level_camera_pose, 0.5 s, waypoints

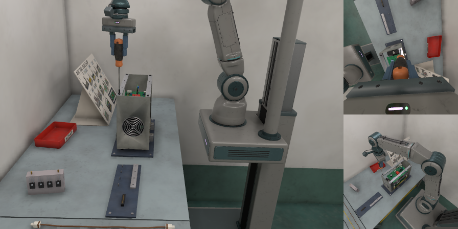R -180 229 1140, -1 100 -3, -99 0 15, 31. Base. Camera 639, 2 38 93, 100 -6 0
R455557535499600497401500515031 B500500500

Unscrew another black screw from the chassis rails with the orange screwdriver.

R455557533500600500401500515022
